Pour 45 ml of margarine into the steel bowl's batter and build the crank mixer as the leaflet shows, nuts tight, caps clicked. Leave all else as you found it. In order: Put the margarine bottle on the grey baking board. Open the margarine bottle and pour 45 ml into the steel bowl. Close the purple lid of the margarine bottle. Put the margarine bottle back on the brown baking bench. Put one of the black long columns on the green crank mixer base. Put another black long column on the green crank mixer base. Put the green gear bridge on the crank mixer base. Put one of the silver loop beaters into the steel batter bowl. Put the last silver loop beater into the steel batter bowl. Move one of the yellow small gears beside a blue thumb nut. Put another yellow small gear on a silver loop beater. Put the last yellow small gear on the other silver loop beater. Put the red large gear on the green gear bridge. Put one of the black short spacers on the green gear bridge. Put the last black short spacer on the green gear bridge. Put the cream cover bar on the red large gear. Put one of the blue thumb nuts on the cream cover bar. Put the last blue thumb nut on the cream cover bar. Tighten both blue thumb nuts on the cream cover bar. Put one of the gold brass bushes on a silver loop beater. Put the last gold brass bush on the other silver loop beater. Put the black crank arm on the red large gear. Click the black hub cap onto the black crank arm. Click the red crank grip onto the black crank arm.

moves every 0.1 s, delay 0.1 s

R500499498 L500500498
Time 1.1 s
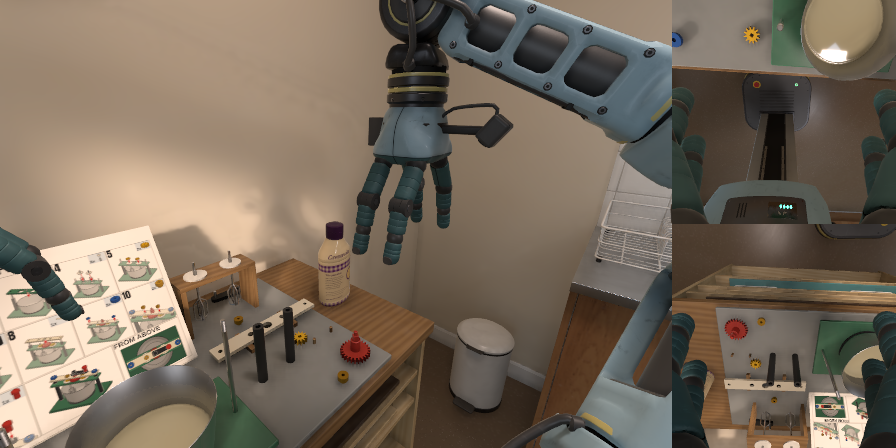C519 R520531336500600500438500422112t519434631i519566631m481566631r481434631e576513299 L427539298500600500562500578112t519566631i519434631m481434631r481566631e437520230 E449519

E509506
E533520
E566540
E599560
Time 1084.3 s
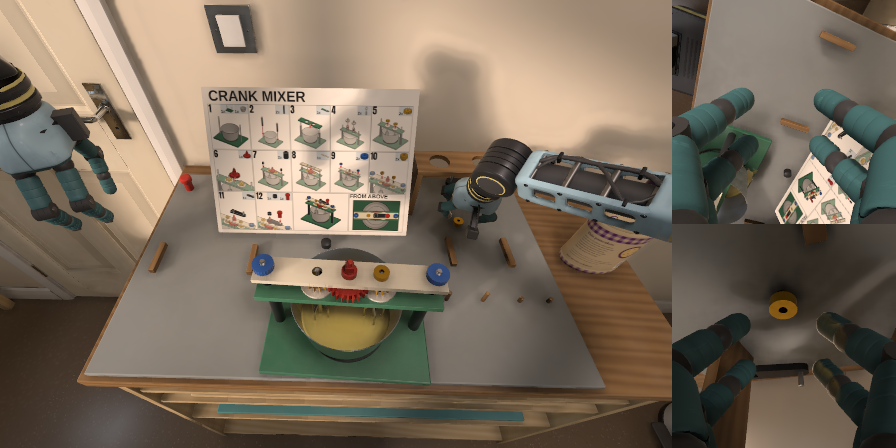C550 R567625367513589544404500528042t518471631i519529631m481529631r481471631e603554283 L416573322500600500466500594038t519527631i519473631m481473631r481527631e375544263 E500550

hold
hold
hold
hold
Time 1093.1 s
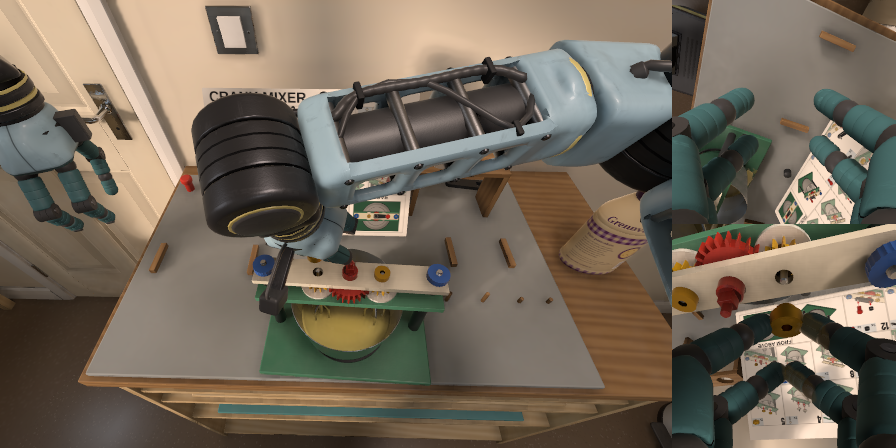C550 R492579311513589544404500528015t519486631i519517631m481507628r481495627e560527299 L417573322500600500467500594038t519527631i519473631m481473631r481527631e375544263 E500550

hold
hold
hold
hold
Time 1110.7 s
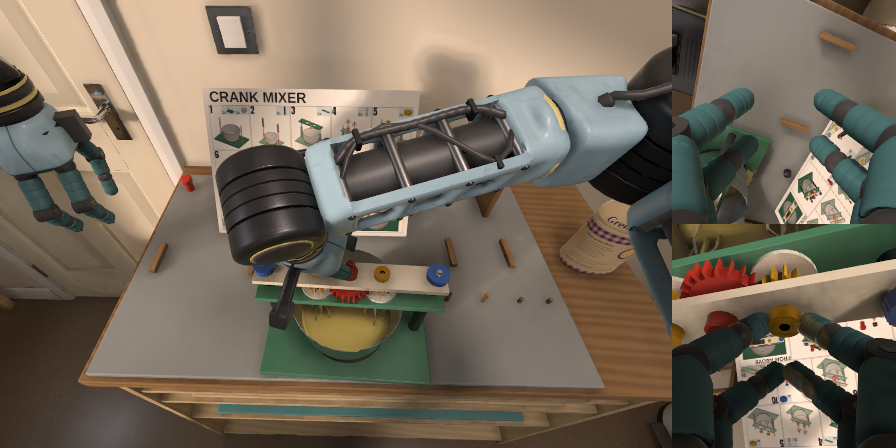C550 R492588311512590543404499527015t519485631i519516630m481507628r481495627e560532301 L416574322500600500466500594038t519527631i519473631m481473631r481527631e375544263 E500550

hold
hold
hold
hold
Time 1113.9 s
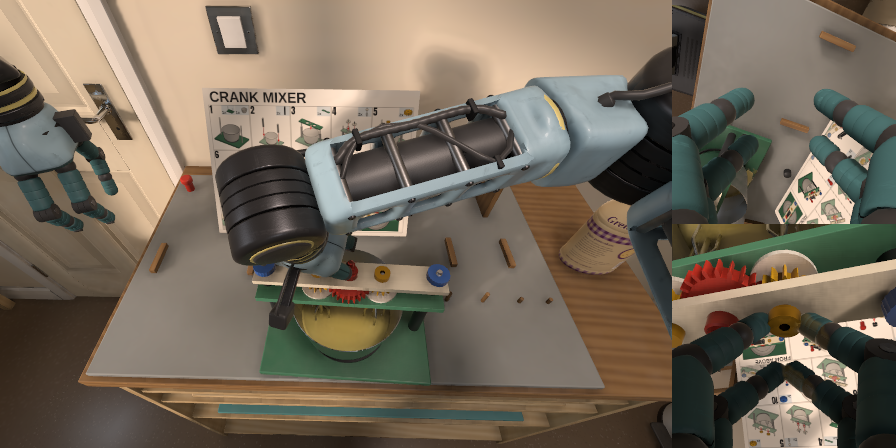C550 R492588311512590543404499527015t519485632i519516630m481507628r481495627e560532301 L416574322500600500466500594038t519527631i519473631m481473631r481527631e375544263 E500550

Ri502485494
Rt500510496i502485494
Ri502485494
Ri502485494
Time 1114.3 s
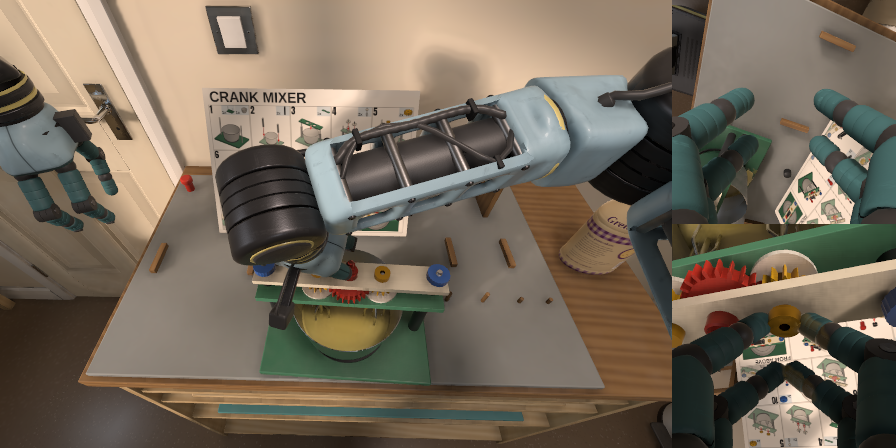C550 R492588311512590543404500527015t518485631i519516630m481507628r481495627e560532301 L416574322500600500466500594038t519527631i519473631m481473631r481527631e375544263 E500550

Ri502485494
Ri502485494
Ri502485494
Rt500507498i501489496m500496499r500503499
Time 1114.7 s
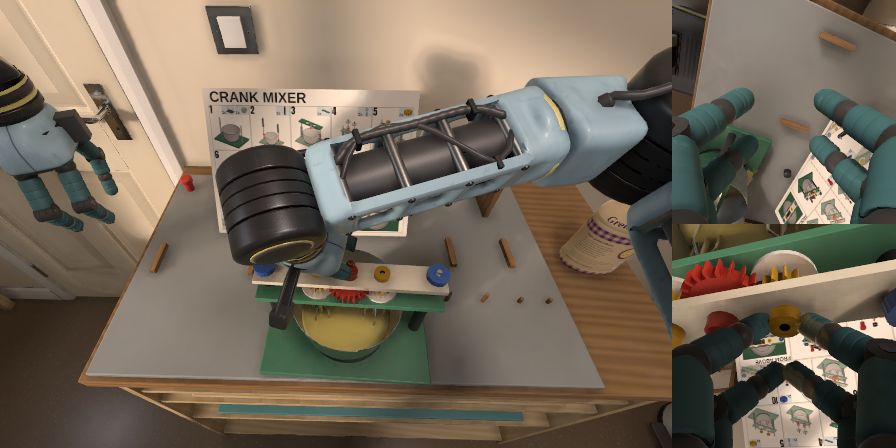C550 R492588311512590543404499527015t518485631i519516630m481507628r481495627e560532301 L416574322500600500466500594038t519527631i519473631m481473631r481527631e375544263 E500550

Rt500503500i500496499m500499500r500501500
Rt500499500i500501500m500501500r500499500
Rt500497500i500503500m500503500r500497500
Rt500495500i500504500m500505500r500495500
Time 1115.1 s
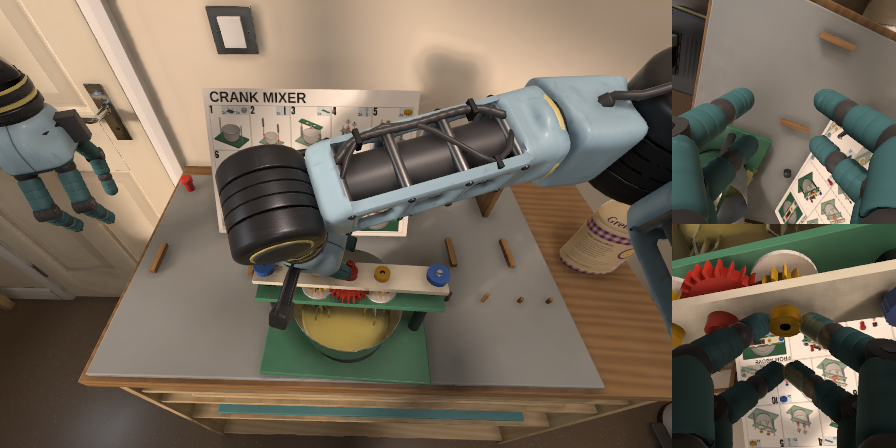C550 R492588311512590543404500527018t518484632i519518631m481508628r481493628e560532301 L416574322500600500466500594038t519527631i519473631m481473631r481527631e375544263 E500550

Rt500489500i500511500m500513502r500486502
Rt500488499i500508500m500514502r500485502
Rt500490499i500503500r500487502
Rt500496499m500507501r500492502
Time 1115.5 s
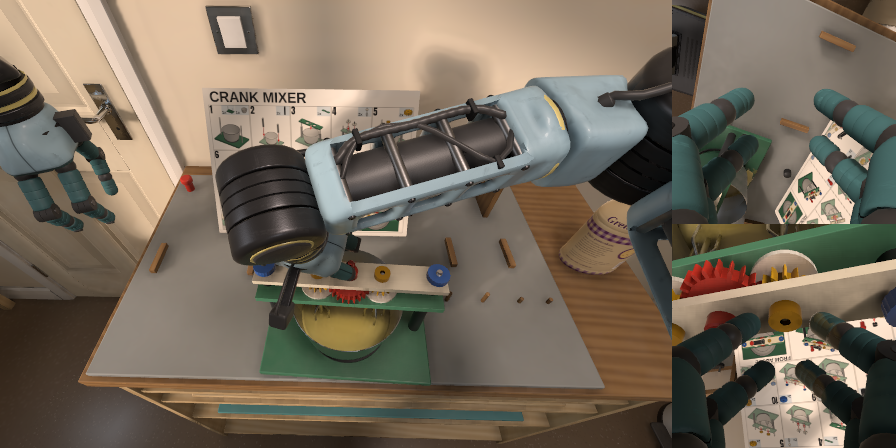C550 R492588311512590543404499527038t518473631i519527631m481521630r481479630e560532301 L416574322500600500466500594038t519527631i519473631m481473631r481527631e375544263 E500550

Rt501500500
Rt500501501
hold
R501497499r500499500
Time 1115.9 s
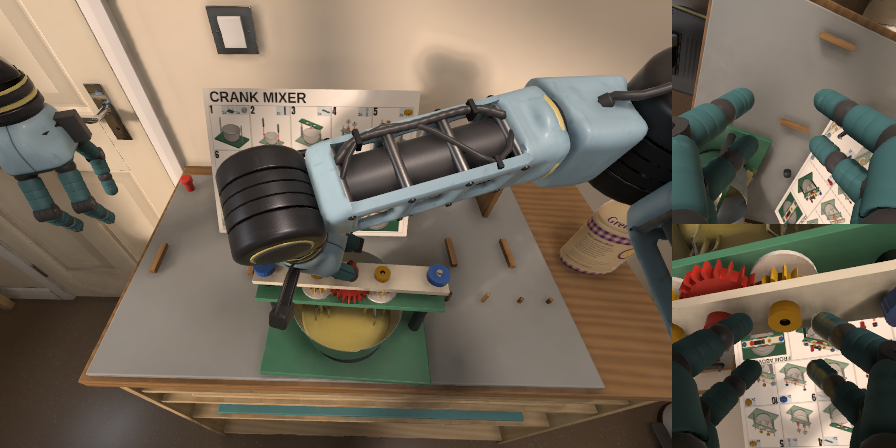C550 R492588311512590543404499527036t519473631i519526631m481525631r481475631e561532301 L417574322500600500466500594038t519527631i519473631m481473631r481527631e376544263 E500550

R501485499t500501500
R501472499
R501465499
R502467499e501480493
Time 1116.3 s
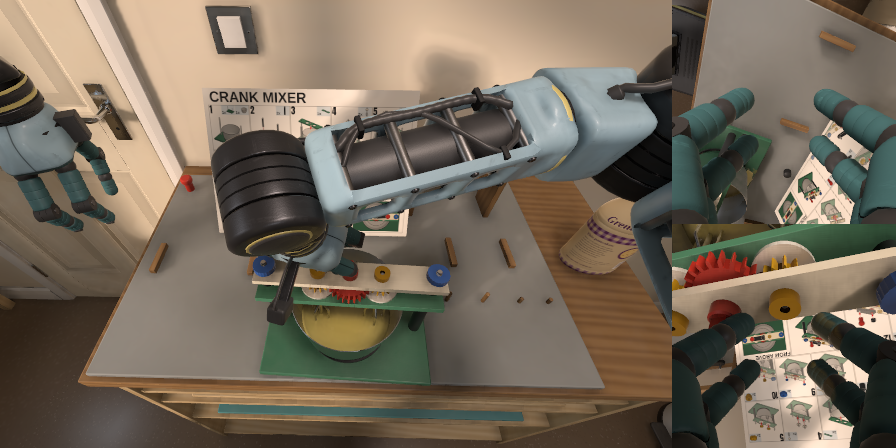C550 R492581311512590543404499527035t519474631i519525631m481525631r481474631e561529300 L416574322500600500466500594038t519527631i519473631m481473631r481527631e375544263 E500550

R501478499e500483494
R501489499
hold
hold
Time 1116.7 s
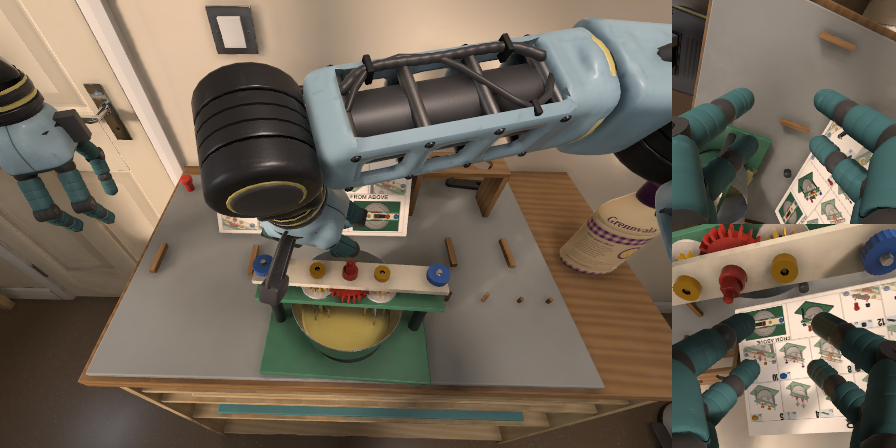C550 R492575312512590543404499527035t519474631i519525631m481525631r481474631e561525298 L416573322500600500466500594038t519527631i519473631m481473631r481527631e375544263 E500550

hold
hold
hold
R502500498
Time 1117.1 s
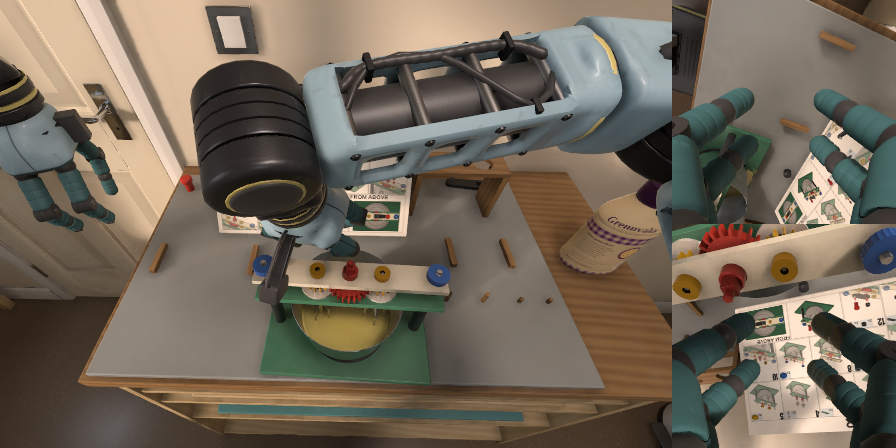C550 R492575311512590543404499527035t519474631i519525631m481525631r481474631e561525298 L416573322500600500466500594038t519527631i519473631m481473631r481527631e375544263 E500550

hold
hold
R502499499
hold
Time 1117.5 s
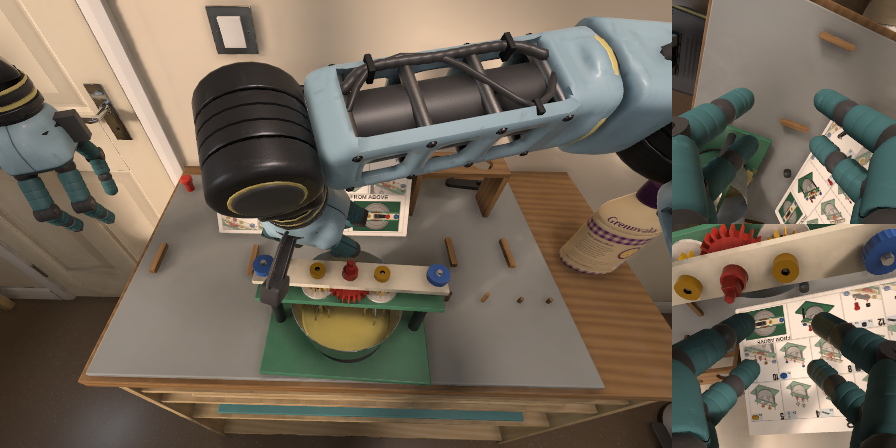C550 R492575311512590543404499527035t519474631i519525631m481525631r481474631e561525298 L416573322500600500466500594038t519527631i519473631m481473631r481527631e375544263 E500550

hold
hold
hold
R501500499
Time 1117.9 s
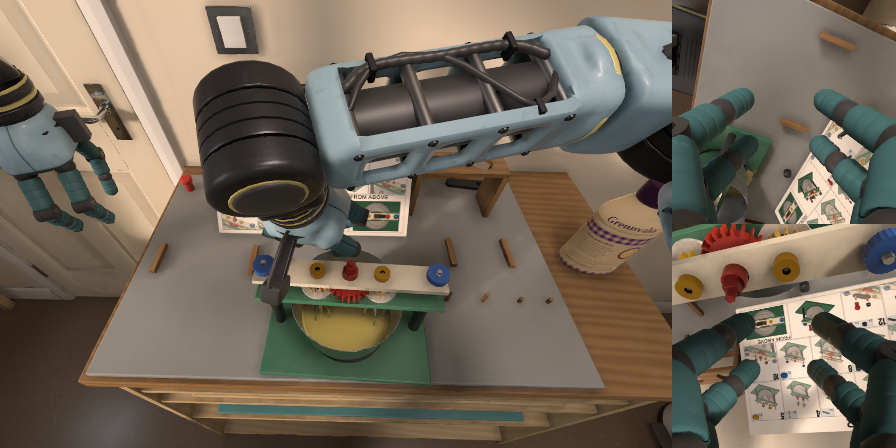C550 R492575311512590543404499527035t519474631i519525631m481525631r481474631e561525298 L416573322500600500466500594038t519527631i519473631m481473631r481527631e375544263 E500550

hold
B500500501
B498498507
B496495515
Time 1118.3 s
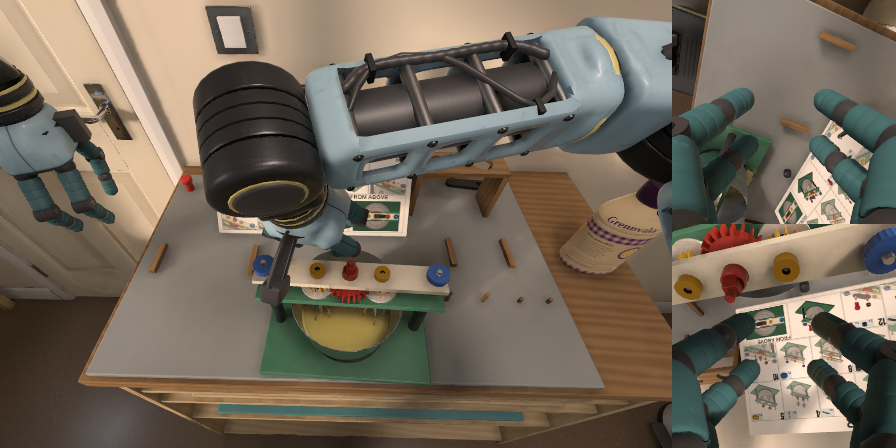C550 R492575311512590543404499527035t519474631i519525631m481525631r481474631e561525298 L416574322500600500466500594038t519527631i519473631m481473631r481527631e375544262 E500550

B494492524
B491489533
B489486542
B487483549
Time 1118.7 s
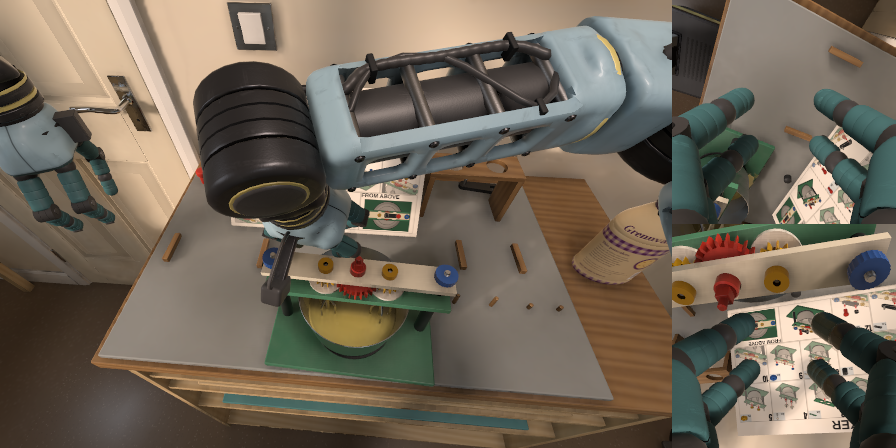C550 R492578309510590543403499523035t519474631i519525631m481525631r481474631e562528299 L415577316500600500462500593038t519527631i519473631m481473631r481527631e377548255 E500550

B486481556
B485479562
B484477567
B482475572
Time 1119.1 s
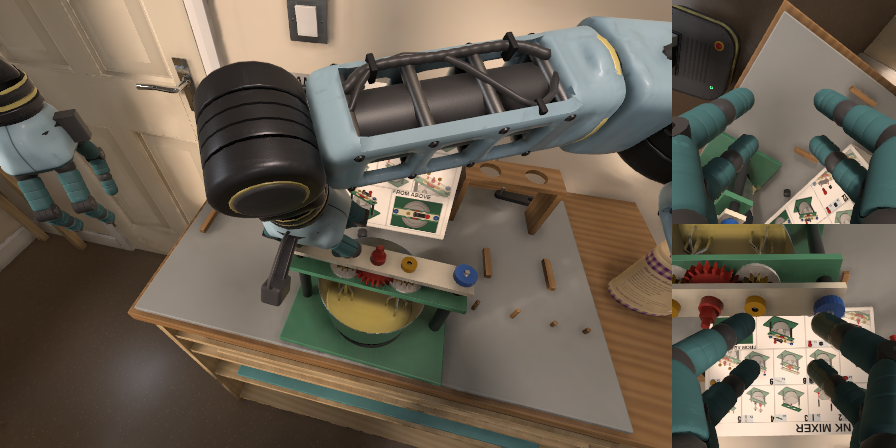C550 R493583307508590544402500519035t519474631i519525631m481525631r481474631e564532300 L417581312501600500459500591038t519527631i519473631m481473631r481527631e381552249 E500550

B481474576
B481473579
B481473580
B480473581
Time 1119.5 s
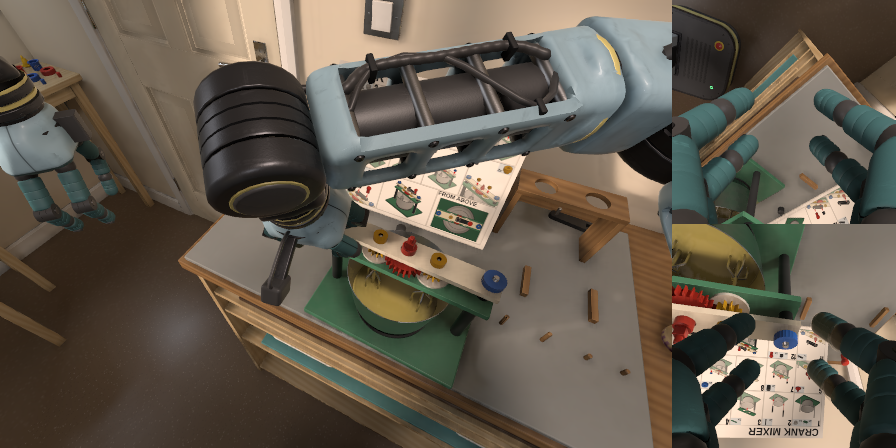C550 R489577306508590544402500518035t519474631i519525631m481525631r481474631e559527300 L412575309501600500457500590038t519527631i519473631m481473631r481527631e377546246 E500550

B480472581
B481472580
B481474577
B482475573
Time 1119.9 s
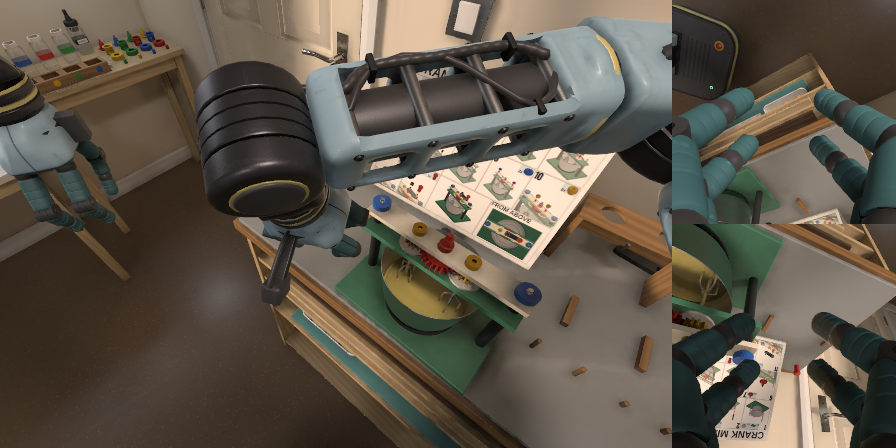C550 R490578309509590544402500521035t519474631i519525631m481525631r481474631e559528301 L414577315501600500461500592038t519527631i519473631m481473631r481527631e377548249 E500550

B483476569
B484478565
B485481558
B487483551
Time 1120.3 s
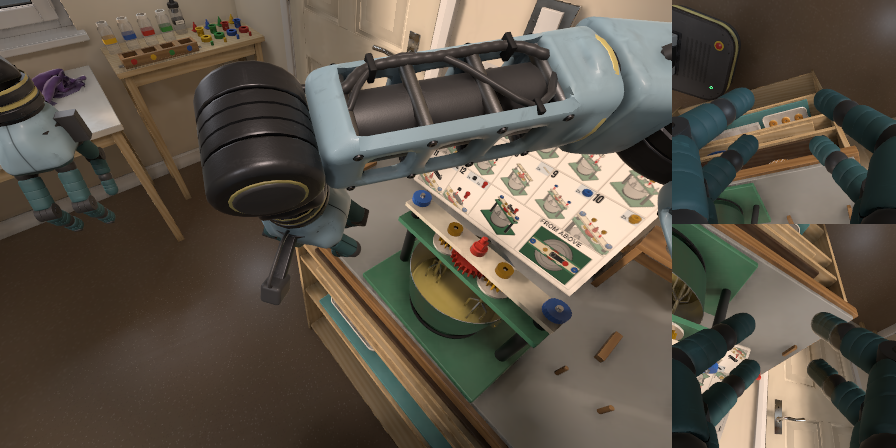C550 R491578309510590543403499524035t519474631i519525631m481525631r481474631e560528299 L415577316501600500463500593038t519527631i519473631m481473631r481527631e377548252 E500550

B489485544
B491488537
B493491528
B495494519
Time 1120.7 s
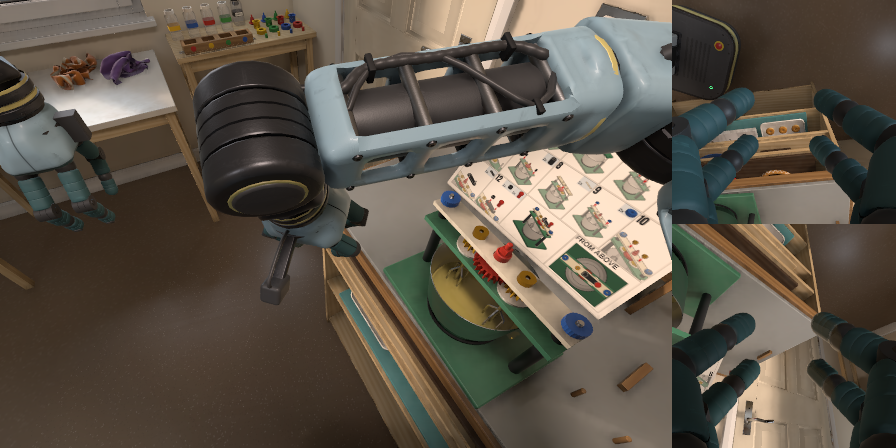C550 R494578311510590543403499524035t519474631i519525631m481525631r481474631e563527300 L418576319500600500463500593038t519527631i519473631m481473631r481527631e379547258 E500550

B497497510
hold
hold
hold
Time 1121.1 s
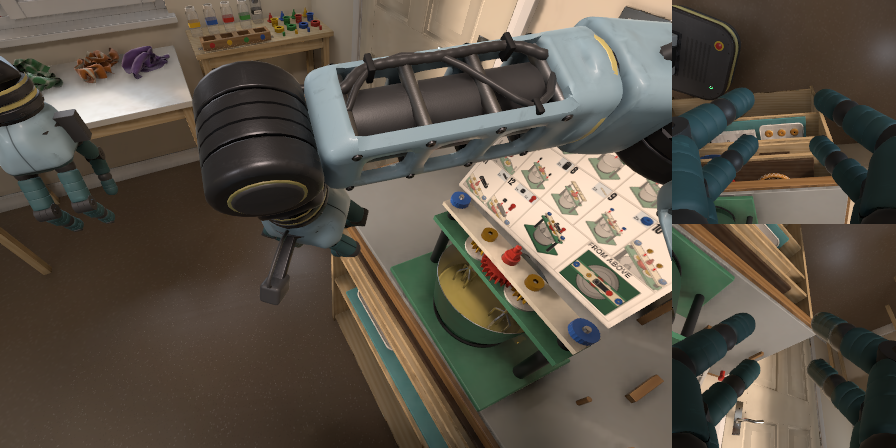C550 R496577311511590543404500526035t519474631i519525631m481525631r481474631e566527298 L420576321501600500465500594038t519527631i519473631m481473631r481527631e380547261 E500550

hold
hold
hold
hold
